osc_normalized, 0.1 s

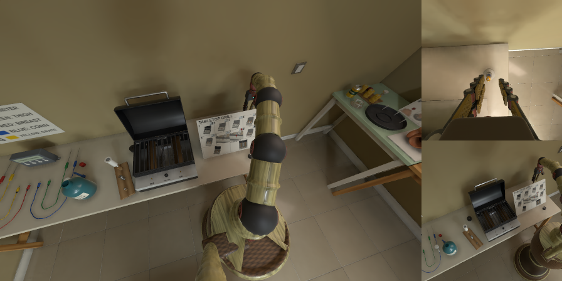R 741 -382 103, 0 1 -100, -7 -100 -1, 36. Base. Camera 48 164 949, 50 -16 -85, -31 -95 0

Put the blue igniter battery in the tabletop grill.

[-0.001, 0.022, -0.070, 0.000, 0.000, 0.000, 0.46, 0.000, 0.000, 0.000]
